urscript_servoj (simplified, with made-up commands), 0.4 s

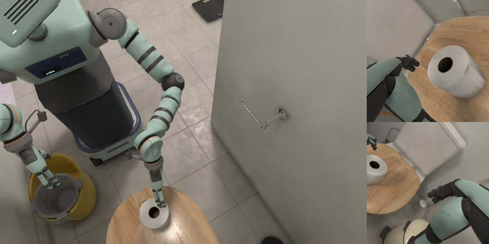R joints 134 75 -93 131 -136 89 -115, 545 -134 356, 0 0 -100, 100 0 0, 81, tips 13 -10 103, 18 89 104, 3 90 105. L joints 69 37 -35 90 58 -86 58, 688 116 156, -1 1 -100, -97 26 1, 81, tips 13 31 89, 18 -110 90, 3 -111 91. Torso joints 40. Camera 931 132 1023, -44 20 -88, 48 87 -5
right: servoj([2.3407, 1.3043, -1.6288, 2.2916, -2.3758, 1.5546, -2.0158])
right: rq_move(0)
right: set_thumb([0.013, -0.010, 0.103])
right: set_index([0.018, 0.089, 0.104])
right: set_middle([0.003, 0.090, 0.105])
left: servoj([1.2042, 0.6513, -0.6104, 1.5646, 1.0158, -1.5086, 1.0138])
left: rq_move(0)
left: set_thumb([0.013, 0.031, 0.089])
left: set_index([0.018, -0.110, 0.090])
left: set_middle([0.003, -0.111, 0.091])
set_torso([0.040])

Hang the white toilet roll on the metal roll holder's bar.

right: servoj([2.3444, 1.2685, -1.6250, 2.2763, -2.3783, 1.5659, -2.0016])
left: servoj([1.2587, 0.5829, -0.6317, 1.4347, 0.9740, -1.4496, 0.9728])
